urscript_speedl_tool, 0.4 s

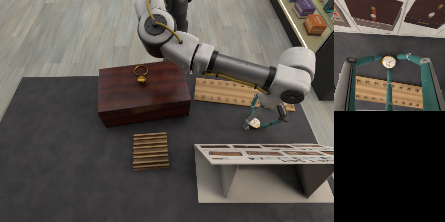R 315 662 360, 0 100 0, -89 0 45, 55, tips 0 -34 200, 29 17 199, -29 17 200. Base. Camera 1541, -2 85 53, 100 2 0

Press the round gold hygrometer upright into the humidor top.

speedl(in_tool([0.000, 0.000, 0.000, 0.00, 0.00, 0.00]), a=5)
rq_move(191)
set_thumb([0.000, 0.015, 0.000])
set_index([-0.010, -0.008, 0.000])
set_middle([0.015, -0.009, 0.000])
set_base([0.000, 0.000, 0.000])
